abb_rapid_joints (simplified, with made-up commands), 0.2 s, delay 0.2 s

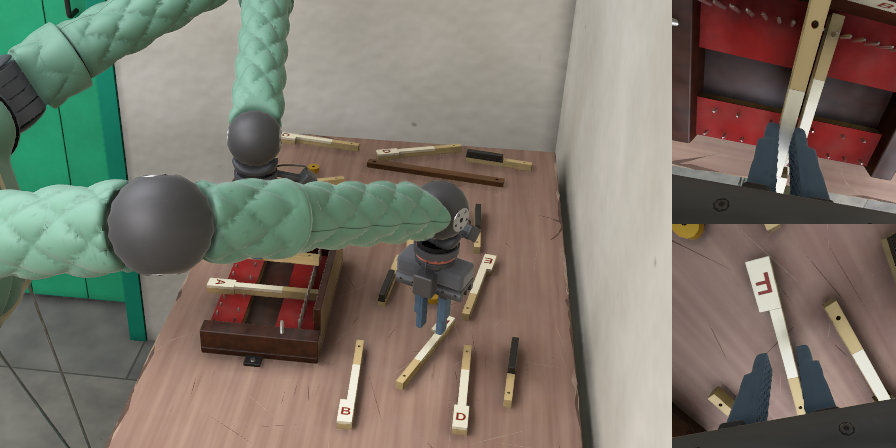R joints 111 19 -123 83 -66 68 -13, 880 -23 61, 0 0 -100, 92 -39 0, 24. L joints 118 38 -115 128 -77 72 82, 580 82 104, -1 0 -100, -2 -100 0, 11. Torso joints 544. Base. Camera 892 -1284 1024, -11 84 -53, 99 13 1
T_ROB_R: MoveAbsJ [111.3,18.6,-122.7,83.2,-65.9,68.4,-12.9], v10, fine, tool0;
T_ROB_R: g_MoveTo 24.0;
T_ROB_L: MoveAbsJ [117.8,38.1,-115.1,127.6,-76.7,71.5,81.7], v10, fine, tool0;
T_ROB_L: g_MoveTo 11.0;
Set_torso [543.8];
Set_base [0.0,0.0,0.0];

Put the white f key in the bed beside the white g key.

T_ROB_L: MoveAbsJ [117.3,38.0,-115.4,127.7,-77.4,71.2,81.9], v10, fine, tool0;
T_ROB_L: g_MoveTo 6.3;
Set_base [0.0,-0.1,0.0];
